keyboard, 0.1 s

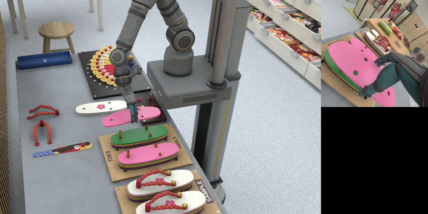R -72 864 1116, 3 100 0, 33 -1 -94, 75, tips 13 -3 104, 18 84 105, 3 85 105. Base. Camera 984, 3 60 80, 100 -5 0

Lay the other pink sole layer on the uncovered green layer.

> x15 B -9 10 0.0
